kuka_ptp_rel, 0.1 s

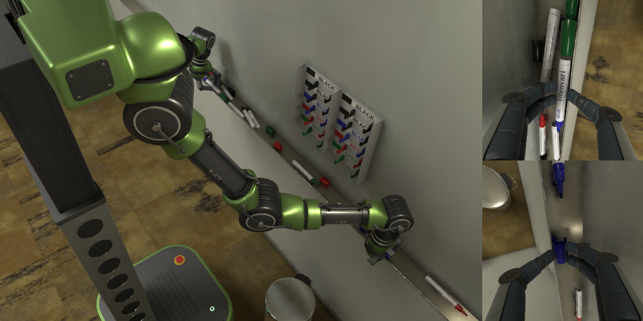R joints 33 23 63 -6 -96 -33, 565 -506 26, 48 0 -88, 88 0 48, 13, tips 0 -19 145, 12 12 146, -12 12 146. L joints 26 22 65 -7 -102 -28, 569 446 23, 40 -1 -92, -92 2 -40, 11, tips 0 13 144, 12 -15 145, -12 -15 145. Torso joints 704. Base. Camera -129 -796 1153, 37 55 -75, 82 -57 -2

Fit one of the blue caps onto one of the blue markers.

R: PTP_REL {A1 -1.37, A2 -3.78, A3 6.62, A4 -0.16, A5 0.48, A6 -2.24}
R: GRIP(0.0)
L: PTP_REL {A1 -0.99, A2 -3.38, A3 5.67, A4 -0.42, A5 1.53, A6 -3.02}
L: GRIP(0.0)
